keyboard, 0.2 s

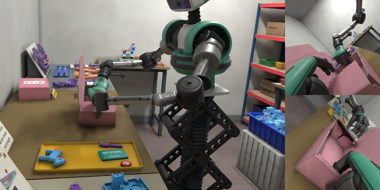R -198 452 1532, -21 96 -16, 10 -14 -99, 3, tips 14 29 123, 24 47 124, 6 48 125, -10 43 56, -22 42 51. L -174 393 1307, -24 73 64, 9 67 -74, 81, tips 15 10 123, 24 -86 125, 7 -86 125, -10 -40 66, -21 -39 59. Base. Camera 495, 2 25 97, 100 -6 0

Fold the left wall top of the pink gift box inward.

R> x3 L> a1 w8 x16 thumb 0 -13 2 index 0 6 0 middle 0 3 0 little 0 -1 -1
